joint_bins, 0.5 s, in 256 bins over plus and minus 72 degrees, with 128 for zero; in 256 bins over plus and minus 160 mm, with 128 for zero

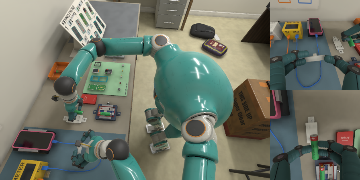R joints 116 38 -62 84 -99 100 -4, 573 -18 70, 14 -3 -99, -28 -96 -1, 12, tips 0 -15 129, 12 14 130, -12 14 130. L joints 90 87 -49 135 -123 61 -32, 547 166 113, 69 -31 -65, -41 -91 1, 39, tips 0 31 131, 12 -22 130, -12 -29 131. Torso joints 337. Base. Camera 362 322 725, -14 -53 -84, -98 21 3

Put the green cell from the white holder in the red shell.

124 145 128 177 134 122 162 0 128 128 128 128 128 128 128 128 128 128 128 128 128 128 128 128 48 128 128 128 128 128 128 128 128 128 129 128 128 128
